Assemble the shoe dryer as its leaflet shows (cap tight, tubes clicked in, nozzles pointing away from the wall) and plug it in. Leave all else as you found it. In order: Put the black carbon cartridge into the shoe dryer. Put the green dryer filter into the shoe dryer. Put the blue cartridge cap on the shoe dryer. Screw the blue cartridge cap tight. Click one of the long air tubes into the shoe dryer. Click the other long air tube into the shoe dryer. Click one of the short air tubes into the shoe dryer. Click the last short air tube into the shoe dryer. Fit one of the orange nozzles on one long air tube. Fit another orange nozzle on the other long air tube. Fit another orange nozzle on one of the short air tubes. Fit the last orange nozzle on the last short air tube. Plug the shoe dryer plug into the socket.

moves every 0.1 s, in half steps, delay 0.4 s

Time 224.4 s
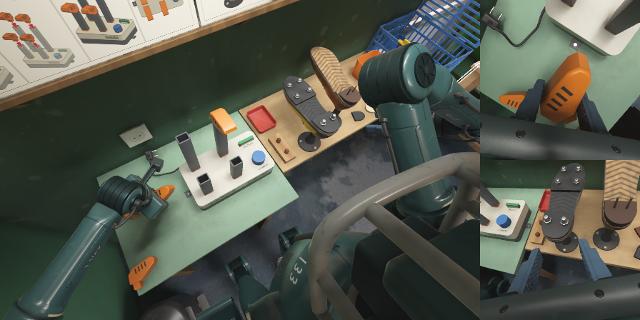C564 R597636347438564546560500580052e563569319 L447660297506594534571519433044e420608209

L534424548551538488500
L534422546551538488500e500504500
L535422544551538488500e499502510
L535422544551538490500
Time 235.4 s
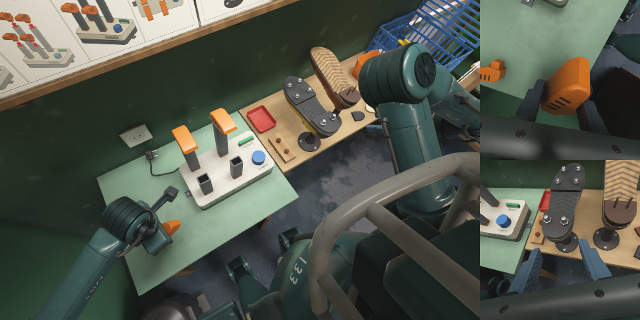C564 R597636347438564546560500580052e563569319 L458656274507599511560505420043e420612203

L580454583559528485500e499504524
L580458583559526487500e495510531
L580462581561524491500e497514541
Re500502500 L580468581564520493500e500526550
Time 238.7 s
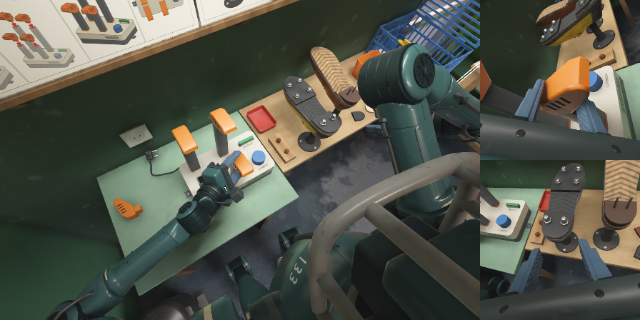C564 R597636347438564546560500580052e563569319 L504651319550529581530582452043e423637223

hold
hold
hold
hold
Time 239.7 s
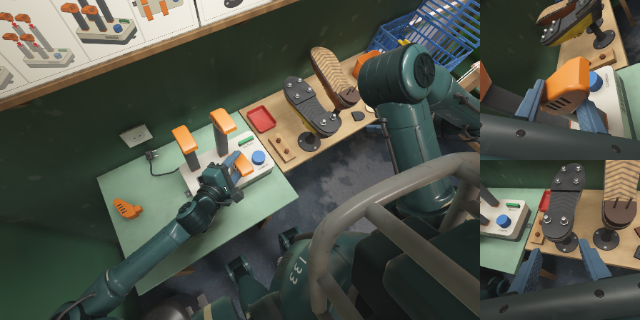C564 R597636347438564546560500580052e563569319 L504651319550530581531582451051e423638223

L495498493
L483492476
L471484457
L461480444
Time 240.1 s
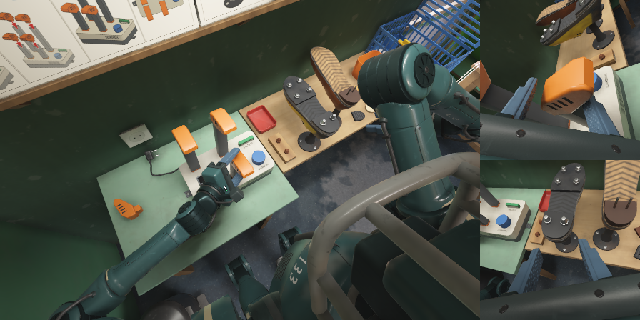C564 R597636347438564546560500580052e563569319 L504651319550530581531582451063e423638223

L453486443489496493508
L439504457468486482500
L426518472452476469500e499440442
L421526481444470464500
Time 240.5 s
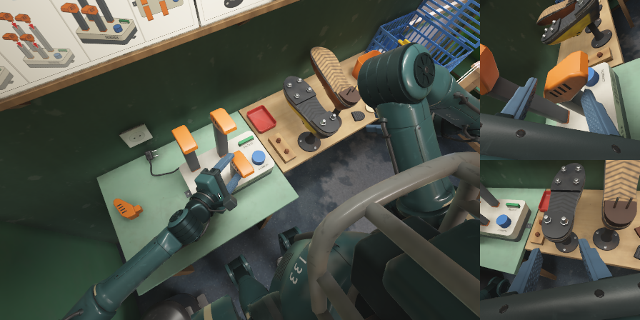C564 R597636347438564546560500580052e563569319 L498648311550530581531582451063e421631211

L422528487439466463500
L422532489439462461500
L422530489440456465500
L422530487442452468500
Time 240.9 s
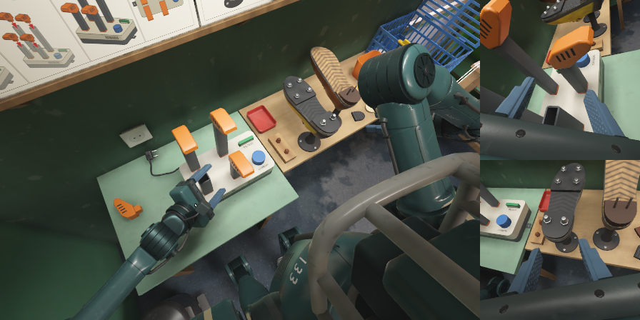C564 R597636347438564546560500580052e563569319 L483650304544546577554555436071e421619198

L420528487444450470500
L420528487447446474500
L420528487449442478500
L420528487450440482500
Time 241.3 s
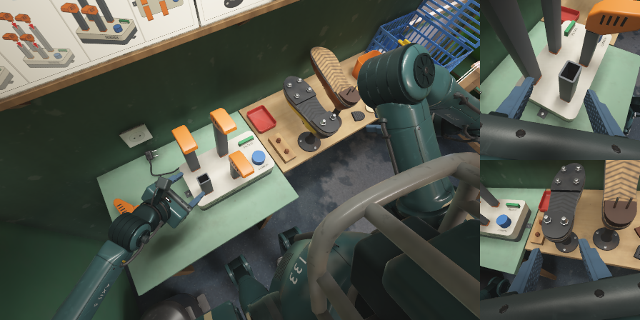C564 R597636347438564546560500580052e563569319 L468656302538565566580512441071e421618196

L420526487452438485500
L420526487454434489500e494492531
L420526485457432491500
L420524485459430495500
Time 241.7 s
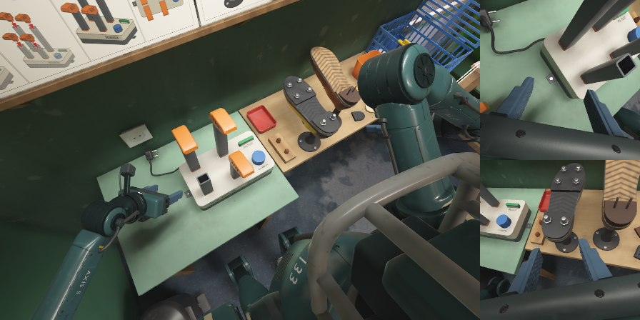C564 R597636347438564546560500580052e563569319 L448663299528584547596475488071e421617200

L420524485462430498500
L420524487464428504500
L422526487467428508500
L430536486471434507500
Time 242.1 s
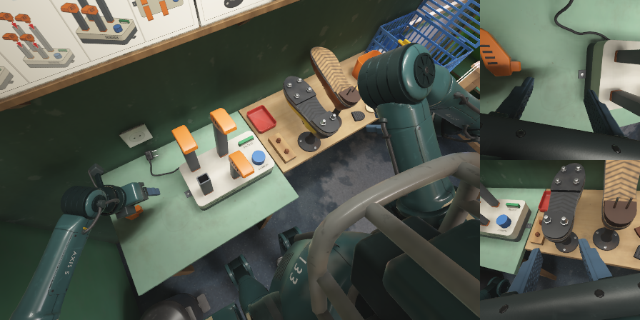C564 R597636347438564546560500580052e563569319 L430669296516595527585473544071e420616206

L444544488477448507500
L469546495487472506500
L492538499
L500520500
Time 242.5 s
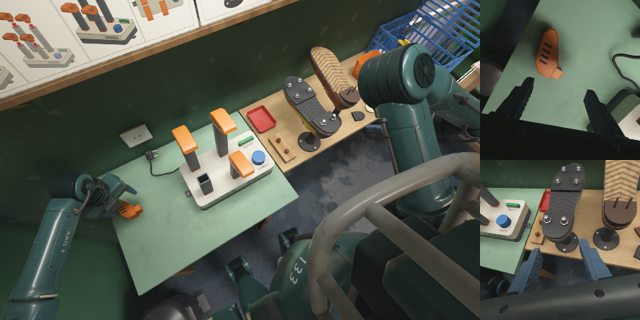C564 R597636347438564546560500580052e563569319 L413676293504600507550492586071e419617215

hold
hold
hold
L504518502
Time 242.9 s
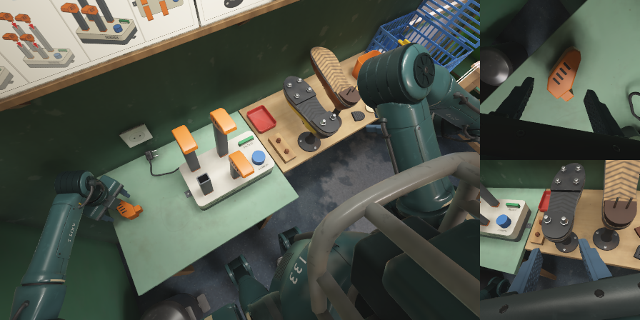C564 R597636347438564546560500580052e563569319 L409683292501600501539499592071e419619219

L506536501
L506546499
L504546500
L502542500e501506508
L500538502
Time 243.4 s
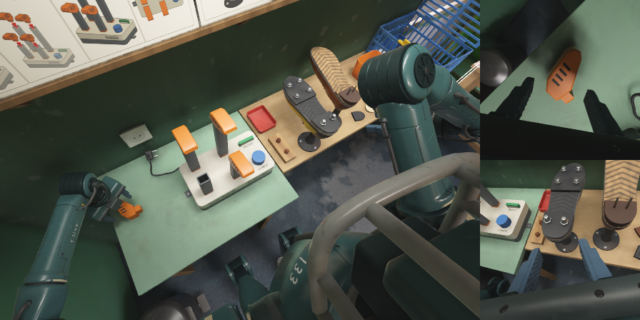C564 R597636347438564546560500580052e563569319 L410687292501600501540499592071e420621219

L500528502
L502522500
L500512500
hold
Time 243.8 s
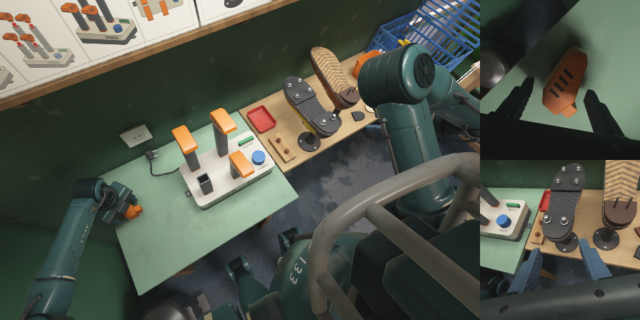C564 R597636347438564546560500580052e563569319 L411697292501600501539499592071e420623221

L500500500
L500500500500500500460
hold
hold
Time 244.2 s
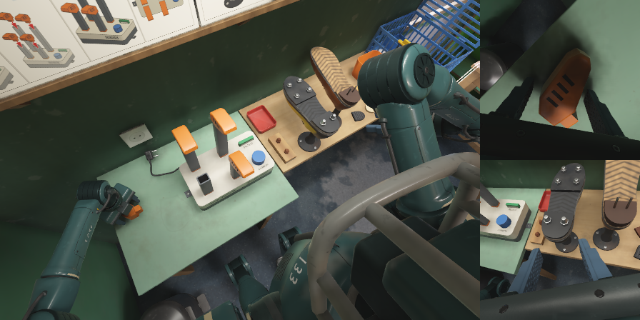C564 R597636347438564546560500580052e563569319 L411700292501600501539499592071e420624221

hold
hold
hold
hold
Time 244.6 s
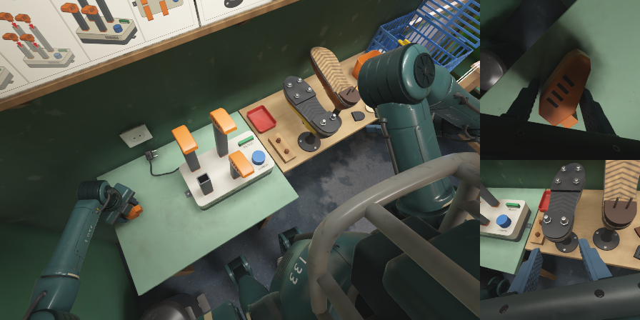C564 R597636347438564546560500580052e563569319 L411700292501600501539499592047e420624221

hold
L500474500
L502448500502502500500
L508428499504510496500
L518420502509524491500
L537428508516546484500
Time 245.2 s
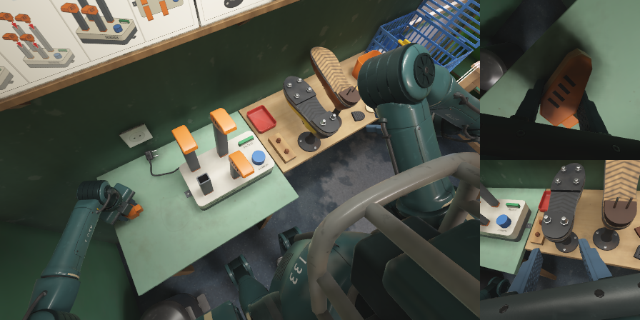C564 R597636347438564546560500580052e563569319 L411699292501600501540499592043e420623221

L554444512524564479500
L560456513530572478500
L560462511534574478500
L560462513538572482500
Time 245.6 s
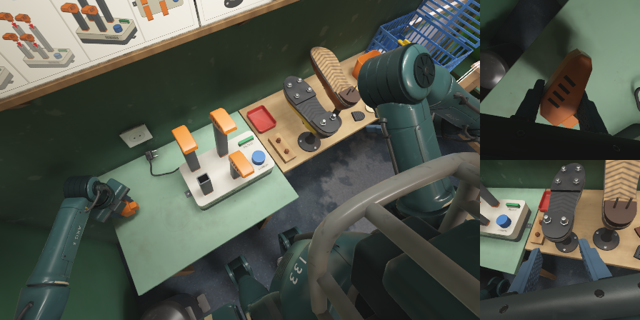C564 R597636347438564546560500580052e563569319 L413685292504600505548494588043e419620217

L562462513543570485500
L562460513547568487500
L560460513551566488500
L558460511555562492500e502498480
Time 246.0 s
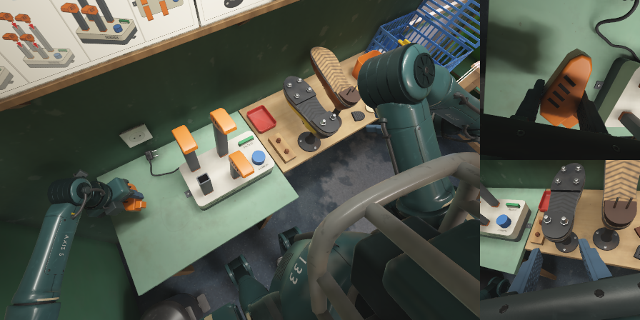C564 R597636347438564546560500580052e563569319 L425674295525595519581469549043e419619211

L560460511558560495500
L560458513562556497500
L560458511566552496500
L558458511568548500500
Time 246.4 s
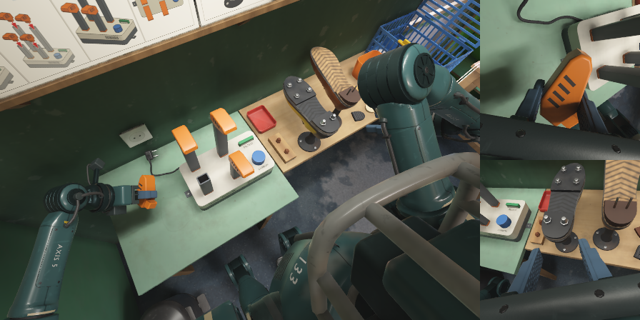C564 R597636347438564546560500580052e563569319 L440664298550580534587454482043e420619205

L558456511571544502500
L558456511575540503500
L556456512577534505500
L556456512579528505500
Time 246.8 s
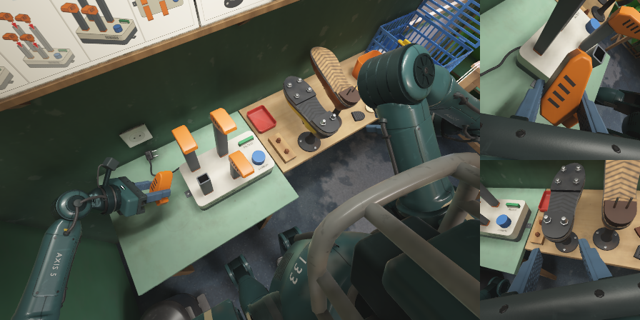C564 R597636347438564546560500580052e563569319 L453655301567560544568474432043e420621202

L556454512579524507500
L555456510582520509500e502520504
L553460508582516509500e503524510
L545482507571510506500
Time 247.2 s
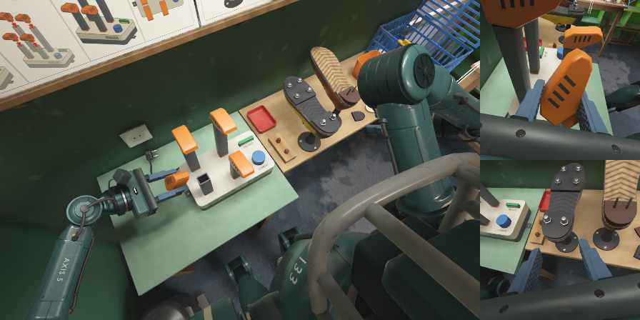C564 R597636347438564546560500580052e563569319 L465645303578536552547522414043e421625201

L535506506555508504500
L521526504530506503500
L508536501510502503500
L502526498502500502500
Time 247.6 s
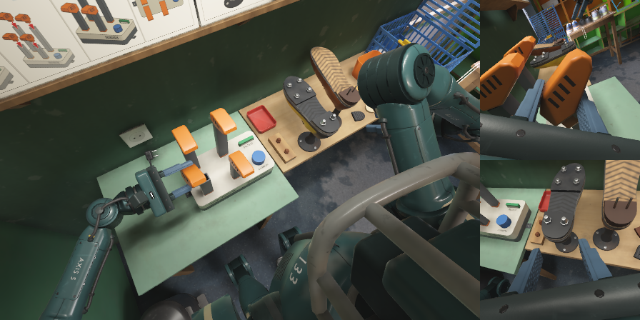C564 R597636347438564546560500580052e563569319 L477636306583509554533571438043e422631202

hold
hold
hold
L500502500
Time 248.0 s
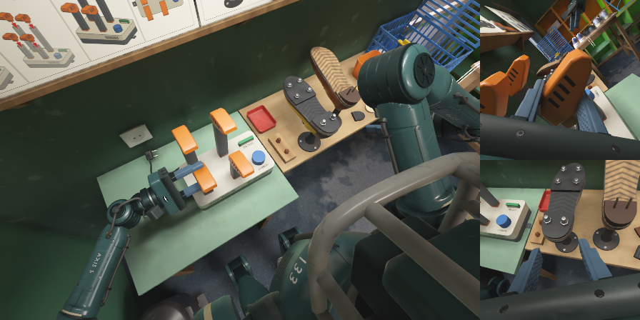C564 R597636347438564546560500580052e563569319 L481641306585500553530582452043e423636204

L500506502
L500508504
L498508502
L498510502500498500500
L500510502
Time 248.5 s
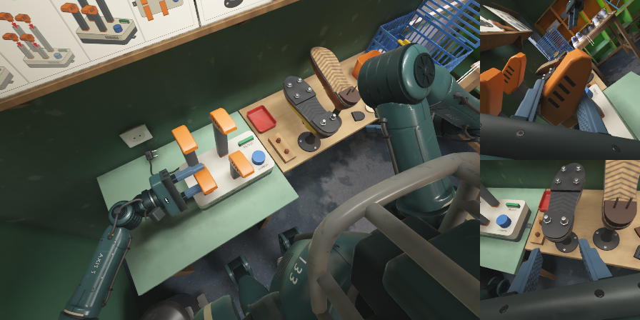C564 R597636347438564546560500580052e563569319 L481642306585500553530582452043e423636204

L500510500
L500510500
L500510500
L502512500
